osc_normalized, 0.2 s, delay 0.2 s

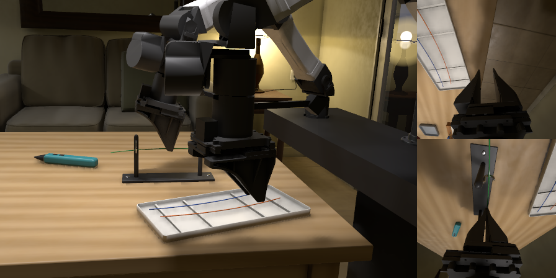R 498 -96 79, 25 -2 -97, 6 100 0, 1. L 425 236 98, -1 -1 -100, -20 98 -1, 28. Camera 645 825 329, -23 -94 -24, -97 23 4

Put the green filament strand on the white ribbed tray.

[-0.044, 0.143, 0.051, 0.040, -0.005, 0.050, 1.00, 0.000, 0.000, 0.000, 0.000, 0.000, 0.000, 0.26]
